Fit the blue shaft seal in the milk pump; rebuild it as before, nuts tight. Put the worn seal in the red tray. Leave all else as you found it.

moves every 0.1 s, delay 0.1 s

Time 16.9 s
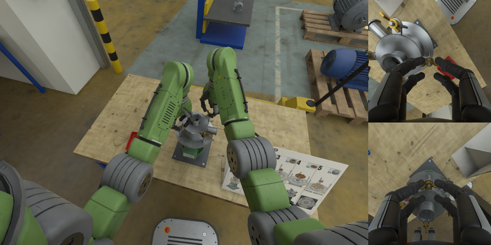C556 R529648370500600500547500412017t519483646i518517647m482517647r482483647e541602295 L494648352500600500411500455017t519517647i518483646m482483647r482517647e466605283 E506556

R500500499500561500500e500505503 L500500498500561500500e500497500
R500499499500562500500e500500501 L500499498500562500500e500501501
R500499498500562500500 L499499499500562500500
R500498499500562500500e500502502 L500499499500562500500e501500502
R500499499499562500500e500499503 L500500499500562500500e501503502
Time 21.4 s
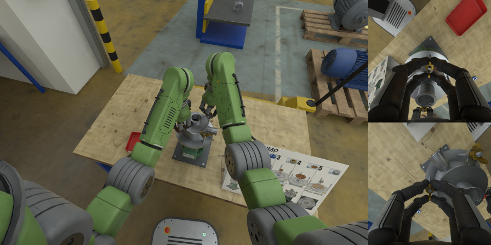C556 R528652370500600500419500442000t519493646i518508646m482508646r482493647e541609295 L495653351500600500444500583000t519508646i518493646m482492647r482507646e466612282 E506556

R500498497500438500500 L499498499500438500500e500500502
R501498497500439500500e500495500 L499498499500438500500e500500502
R501498497500438500500e500499501 L499498499500438500500e500500502
R501498497500438500500e500502502 L499498498500438500500e500500502
R501498498500438500500e500502502 L499498499500438501500e500499502
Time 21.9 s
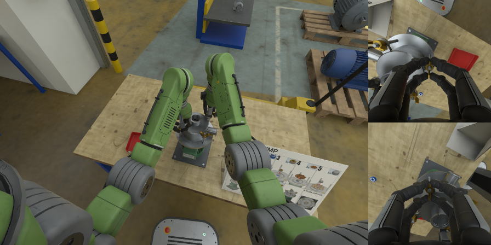C556 R528653370500600499517499401000t519493646i518508646m482507646r482492647e541608295 L495653351500600499401500486000t519508646i518493646m482492647r482507646e466612283 E506556

R501498498500438500500e500502502 L499498499500438501500e500499501
R501498498501438500500e500502502 L499498498501438500500e500499501
R501498498500438500500 L499498499501438500500e500501501
R501498498500438500500e500494501 L499498499500438500500e500501502
R501498499500438500500 L499498499500438500500
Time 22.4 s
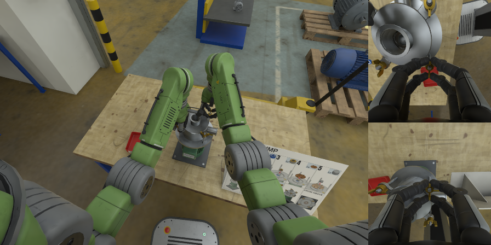C556 R528653370501600500599499484000t519493646i518508646m482507646r482492647e541609295 L494653351500600500481500402000t519508646i518493646m482492647r482507646e466613283 E506556

R501498499500438501500 L499498499500438500500
R500498499500443500500 L499498499500442500500
R500498498500463500500 L499498499500463500500
R500498498500485500500 L499498499501485500500
hold
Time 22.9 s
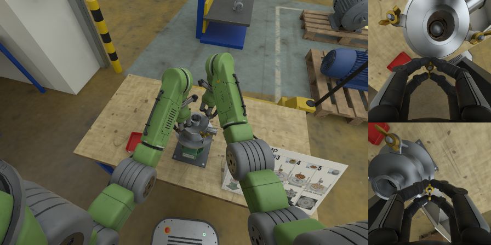C556 R528653370500600500575500566000t519493646i518508646m482507646r482492647e541605295 L494653351501600500564499423000t519508646i518493646m482492646r482507646e466617284 E506556

hold
Rt500507497i500489495m500490496r500512494e500496501 Lt500493497i500509496m500513494r500489495
R500496498t500502499i500496499m500497499r500504498 L499496499t500498499i500503499m500504499r500496499
R500493498t500499500i500501500m500501500r500499500 L499493499t500501500i500499500m500499500r500501500
R500489498t500499500i500501500r500499500 L500489499500501500500t500501500i500499500m500499500
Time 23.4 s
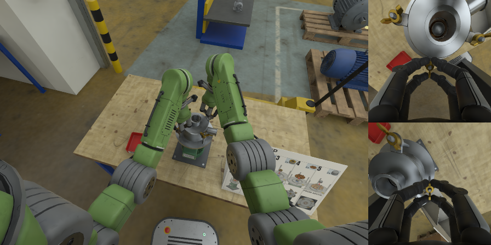C556 R528653370500600500575500567001t519492646i518509647m482508647r482492647e541604294 L494653351501600500565500424001t519510647i518493646m482492647r482508647e466617284 E506556

R500487498t500498500i500502500m500501500r500498500 L500487498t500501500i500498500m500498500r500501499
R499489498500504500500t500498500m500502500r500498500 L500489498500505500500t500502499i500497499m500497499r500501499
R500494499500525500500t500493500i500506500m500507500r500493500 L500495499500525500500t500506500i500493500m500493500r500507500
R500498500500548500500t500493500i500506500m500507500r500493500 L500498500500548501500i500492500m500493500r500507500
R500500500500560500500m500506500 L500500499500560501500r500506500
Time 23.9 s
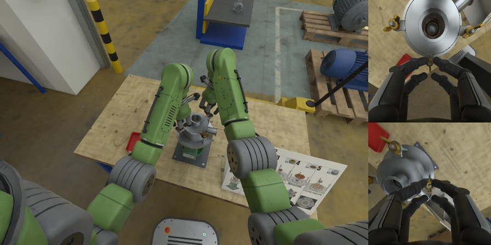C556 R529649370500600500588500547010t519487646i518513647m482512646r482487647e541601295 L494649352501600500545500411010t519514646i518488646m482487646r482512646e467613285 E506556

R500500499500561500500i500503500 L500499499500562500500
R500499498500562500500 L500499498500562500500
R500499498500562500500 L500499498500561500500
R500499499500562499500 L500499498500561500500
R500499499500562499500 L499499499500562500500
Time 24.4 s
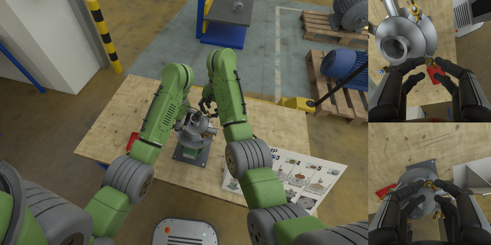C556 R529649370500600500581500441018t519483646i518517647m482517646r482483647e541606296 L494649351500600500439500420017t519516647i518483646m482483647r482517646e466608283 E506556

R500499499500562500500r500500499 L499500500500562500500
R500499499500561500500 L500500499500562500500e500494501
R500500498500561500500 L500499499500562500500
R500499498500562500500e500505503 L500499498500562500500e501499502
R500498499500562500500 L500498499500561500500
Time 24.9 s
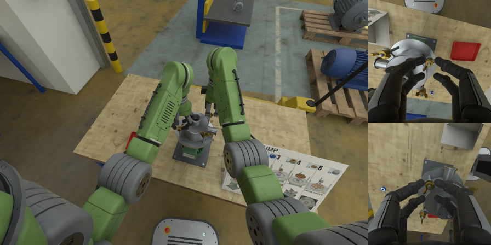C556 R529648370500600500482500402018t519483646i518517647m482517647r482483646e541610298 L494648352500600500402500521017t519516647i518483646m482483647r482517646e466603282 E506556

R500500499500562500500e500501503 L500499499500562500500e501501502
R500499499500561500500e500499502 L500499499500562500500e501503502
R500499498500562500500 L500500498500562500500
R500499498500562500500 L500499499501562500500
R500499499500562500500 L500499499501562500500
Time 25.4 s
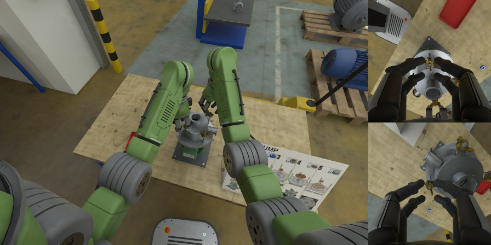C556 R529647370500600500404500474018t519483646i518517647m482517647r482483646e541611298 L494647352500600500476500597017t519516647i518483646m482483647r482517646e466602282 E506556

R500499499500562500500 L500499499500562500500
R500499499500561500500 L500500498500562500500
R500499498500561500500e500485497 L500499499500561500500e502514504
R500499498500562500500 L500499498500561500500e502520505
R500499499500563500500e500499500 L500499498500562499500e501510503
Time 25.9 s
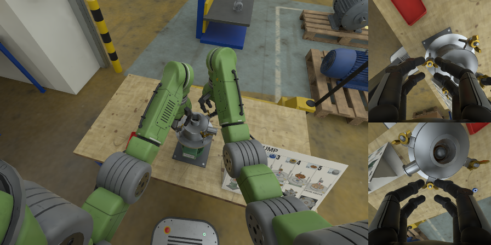C556 R529648370500600500434500575018t519483646i518517647m482517647r482483646e541612298 L494649352500600500577500564017t519516647i518483646m482483647r482517646e466602282 E506556

R500500499500562500500e500502503 L499501498500562500500e500503501
R500498499501562500500e500497502 L499498500501562500500e500499502
R500500498501562500500e501495498 L500500499500562500500e500501501
R500499498501562500500 L500499499500562500500
R500499498500558500500 L500499499500558500500
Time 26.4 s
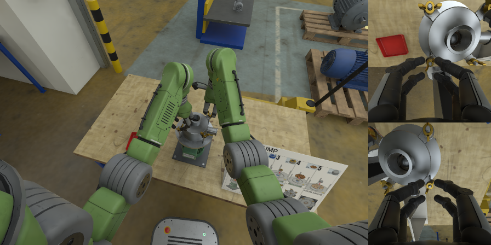C556 R529649370500600500539500592018t519483646i518517647m482517647r482483646e541611297 L494649351500600500591500459017t519516647i518483646m482483647r482517646e466604282 E506556

R500499499500537500500 L500500499500537500500e500497501
R500499499500514500500 L500500499500514500500
R500499499
hold
R500500499t500502500i500497500m500497500r500502500 L500500498t500497500i500502500m500503500r500498500
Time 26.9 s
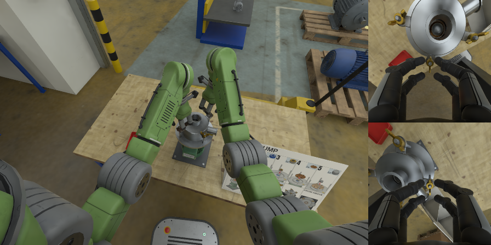C556 R528648370500600500575500566018t519483646i518517647m482517647r482483646e541612298 L494648352500600500565500424017t519516647i518483646m482483647r482517646e465602282 E506556

R500508498t500504500i500495500m500495500r500504500 L500508498t500495500i500504500m500505500r500496500
R500514498501499500500t500504500i500495500 L500515498500499500500m500505500
R500512498t500504500i500494500m500495500r500504500 L500512499t500495500i500504500m500505500r500496500
Rt500504500i500494500m500495500r500504500 Lt500495500i500504500m500505500r500496500
Rt500504500i500494500m500495500r500504500 Lt500495500i500504500m500505500r500496500
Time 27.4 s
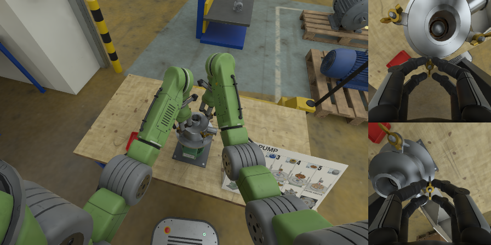C556 R528653370500600500574500567007t519488646i518511647m482511647r482487646e541615298 L495653352500600500565500424007t519510647i518488646m482489647r482512646e465605281 E506556

R500499499500496500500t500504500i500499499m500495500r500504500 L499499498500496500500t499500500i500504501m500505500r500496501
R500499499500476500500t500504500i500500499m500495500r500504500 L499500499500476500500i500504500m500501499r500496500
R500499498500453500500t500505500m500500499r500499500 L499500499500453500500t500501499i500505500m500500499r500495500
R500500498500441500500t500502499i500492498m500496498r500505498 L500499499501441500500t500495498i500503498m500505498r500497498
R500500499500439500500t500504497i500486495m500490495r500511495 L500499499501439500500t500490496i500507496m500512495r500493496
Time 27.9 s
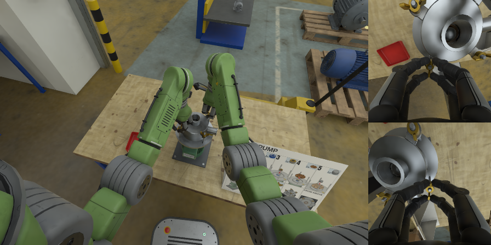C556 R529652370500600500548500588002t519494647i518512647m482507647r482489647e541614297 L494653352500600500587500450002t518511647i518493647m482490647r482508647e465606282 E506556

R500499499500438500500t500507496i500480492m500485493r500516493 L500499499500438500500t500486495i500512494m500518493r500489494
R499499498499438500500t500508496i500482492 L499499499500438500500i500514493m500517493r500487494
R499499498500438500500i500483492r500514494e500486499 L499499499500438500500r500486494e501507504
R499499498500438500500 L499499499500438500500m500515493
R500499497500438500500 L499499499500438500500
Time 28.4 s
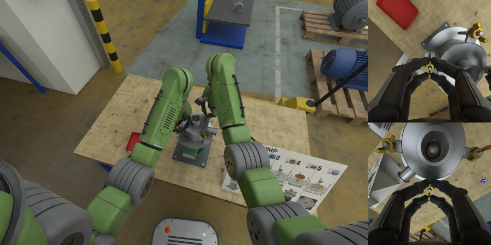C556 R528654370500600500433500574000t519494646i518509647m482506646r482491646e541611296 L494654351500600500576500565000t518508647i518493646m482493647r482508646e466613282 E506556

R500499497500438500500 L499499499500438501500
R500499497500438500500 L499499499500438501500
R500499497500438500500 L499499499500438501500
R500499497500438500500 L499499499500438500500
R500499497500438499500 L499499499500438500500
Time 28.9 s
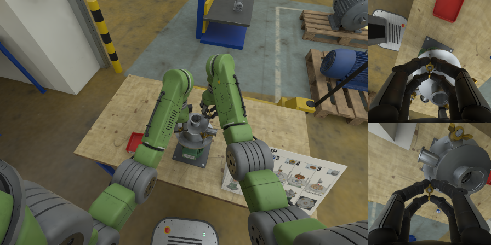C556 R528654370499600500404499472000t519494646i518509647m482506646r482491646e541606295 L495654351500600500475500597000t518508647i518493646m482492647r482507646e467618284 E506556

R501499497500438499500 L498499499500438501500
R501499497500438500500 L499499499500438501500
R501499498500438500500 L499499499500438500500i500513494
R501499498500438500500 L499499498500438500500
R501499498500438500500 L499499499500438500500
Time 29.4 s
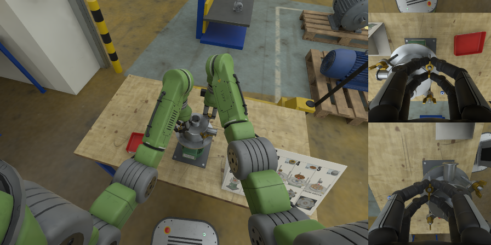C556 R528654370500600500484500401000t519494646i518509647m482506646r482491646e541601294 L495654351500600500402500519000t518508647i518493646m482492647r482507646e467619285 E506556

R501499498500438500500 L499499499500438500500i500514493m500516492
R501499498501438500500 L499499498500438500500
R501499499501439500500e500499500 L499499498500438500500
R501499499500438500500e500502502 L499499499500438500500
R501499499500438500500e500502502 L499499499500438500500
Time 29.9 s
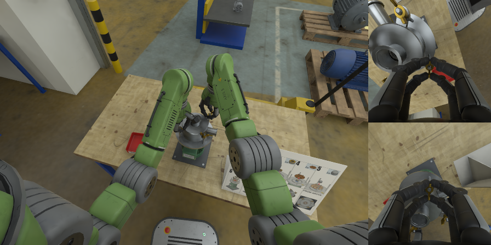C556 R528654370500600500575500433000t519494646i518508647m482505646r482491646e541597294 L494654351500600500432500427000t518508647i518493646m482492647r482507646e467619285 E506556

R500499499500438500500 L499499499500439500500
R500499499500438500500m500488494e500500501 L499499498500438500500
R500499499500438500500 L499499498500438500500
R500499499500442500500 L499499499500442500500
R500499499500463500500 L500499499500463500500
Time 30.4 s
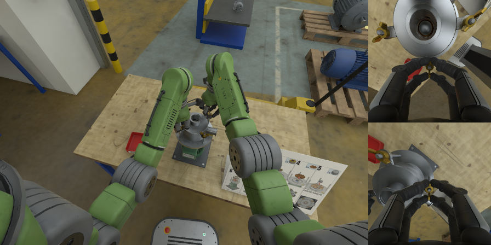C556 R528653370500600500588500548000t519494646i518508647m482505646r482491646e541596294 L494653351500600500546500411000t518508647i518493646m482492647r482507646e467618285 E506556

Le499494498
R499499498500498500500
L499499499500500500500
hold
Rt499506497i500488495m500490496r500510496 Lt500492496i500511495m500512495r500490495
R499498499t500502499i500496499m500497499r500504499 Lt500497499i500504499m500504499r500496499
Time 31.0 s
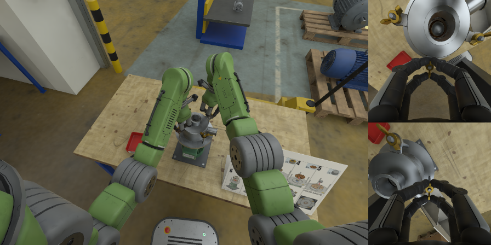C556 R528653370500600500575500566000t519494646i518509647m482506646r482491646e541595294 L494653351500600500564500423000t518508647i518493646m482492647r482507646e466618285 E506556

R499497499t500499500i500501500m500501500r500499500 Lt500501500i500499500m500499500r500501500
R500493498t500499500i500501500r500499500 L499498499t500501500i500499500m500499500r500501500
R500490498t500498499i500501499m500501499r500498499e500502501 L499497499t500502500i500498500m500498500r500502500e499495500
R500489499t500498499i500502499m500502499r500498499e500504502 L500494498t500502500i500498500m500498500e499492499
R499491499500503500500t500494500i500505499m500507500r500495500 L500491498t500505499i500494500m500494500r500505499
R500494499500523500500t500493501i500507500m500509501r500494501 L500490499t500506499i500493500m500493499r500507499
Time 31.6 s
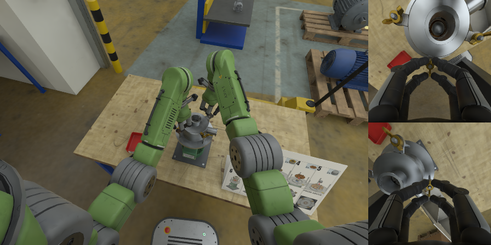C556 R529650370500600500575500566004t519491645i518511647m482508646r482489646e541596294 L494652351500600500564500423004t518511647i518491646m482490647r482510647e467616284 E506556

R500497499500545500500t500494501i500505500r500496500 L500491499500504500500i500494500
R500499499500557500500r500498500 L500494499500525500500
R500500499500559500500 L500497499500547500500i500498500m500498500
R500499498500558500500 L500499499500559500500
R500499498501558500500 L500499499500562499500
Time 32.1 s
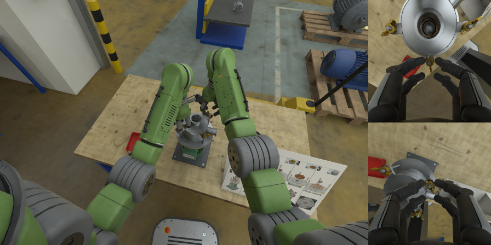C556 R528649370500600500600500497018t519484646i518517647m482516647r482484646e541599295 L494649352500600500535500406017t518517646i518484646m482483646r482517646e466612284 E506556

R500499499500559500500 L500499498500562499500
R500500499500559500500 L500499498500562500500
R500499499500558500500 L500500499500562500500
R500500498500558500500 L500499499500562500500
R500499499500559499500 L500499499501561500500
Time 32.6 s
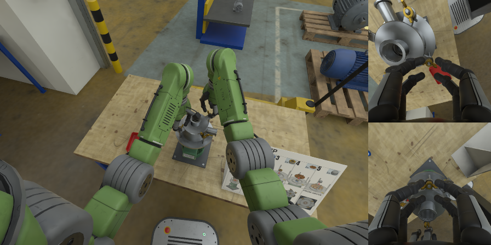C556 R529649370500600500546500411018t519484646i518517647m482517647r482484646e541605296 L494649352500600499430500428018t518517646i518483646m482483646r482517646e466607283 E506556

R500499499500559500500 L500499499500561500500
R500499499500558500500e500506503 L500499499500562500500e500498501
R500499499500558500500e500502502 L500499499500562500500e501503502
R500499499500558500500e500500502 L500500498500562500500e501503502
R500499499500559500500 L500499499500562500500
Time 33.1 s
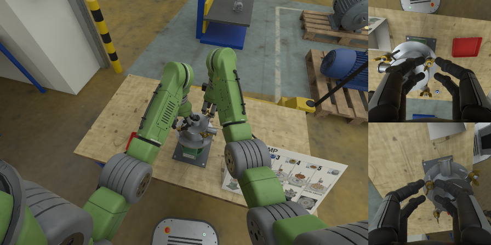C556 R529648370500600500445500416018t519484646i518517647m482517647r482484646e541608297 L494648352500600500405500531018t518517646i518483646m482483646r482517646e466604282 E506556

R500500498499559500500e500501503 L500499499500562500500e500499501
R500499498500558500500e500498502 L500499499500561500500e500503502
R500499498500558500500e500499502 L500499499501561500500
R500499499500559500500e500501502 L500500498500562500500e500499500
R500499499500559500500e500499501 L499499498500562500500e500502502
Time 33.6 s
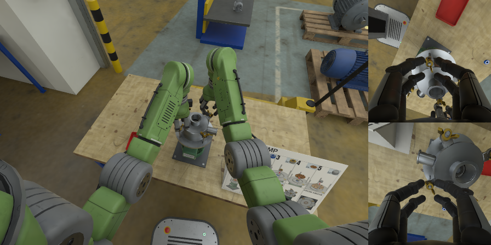C556 R529648370500600500400500507018t519484646i518517647m482517647r482484646e541608297 L495648352500600500486500599018t518517646i518483646m482483646r482517646e466603282 E506556

R500500499500559500500e500498501 L499499499500562500500e500504502
R500499499500558500500 L500499499500562500500e500501501
R500499499500558500500e500501500 L500500499500562500500e500500501
R500499498500559500500e500498500 L500500499500562500500e500500501
R500499498501559500500e500498500 L500499499500562499500e500500501
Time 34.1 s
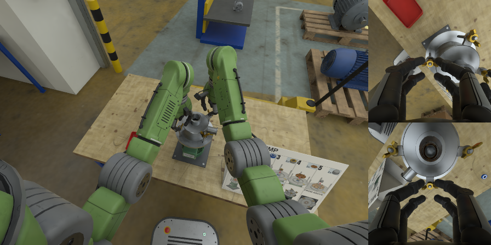C556 R528647370500600500458500591018t519484646i518517647m482517647r482484646e541608297 L494647351500600500583500555018t518517646i518483646m482483646r482517646e466603282 E506556

R500500498500559500500e500500500 L500500498500562499500e500502501
R500499499500559500500 L500499499500562500500
R500499499500559500500e500503502 L500499499501562500500e500497501
R500500499500554500500 L500499499500558500500
R500499498500535500500 L500499499500537500500
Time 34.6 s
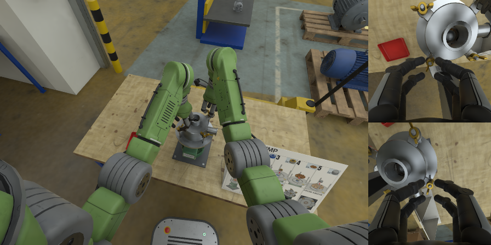C556 R528648370500600500559500581018t519484646i518517647m482517647r482484646e541609297 L494648352500600500586500449018t518517646i518483646m482483646r482517646e466603282 E506556

L500499499500514500500
hold
R500499499
hold
hold
R500508498t500502500i500497500m500497500r500503500 L500508499t500498500i500502500m500502500r500498500
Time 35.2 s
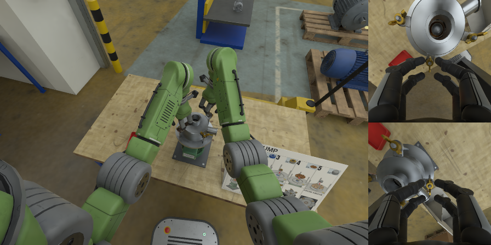C556 R529648370500600500581500559018t519484646i518517647m482517647r482484646e541611298 L494648352500600500565500424018t518517646i518483646m482483646r482517646e465601282 E506556

R500515498500499500500t500504500i500495500m500494500r500505500 L500516499500499500500t500495500i500504500m500504500r500496500
R500512499t500504500i500495500 L500513498
Rt500504500i500495500m500494500r500505500 Lt500495500i500504500m500504500r500496500
Rt500504500i500495500m500494500r500505500 Lt500495500i500504500m500504500r500496500
R500499497501496499500t500504500i500495500m500494500r500505500 L499499499501496500500i500504500m500504500r500496500
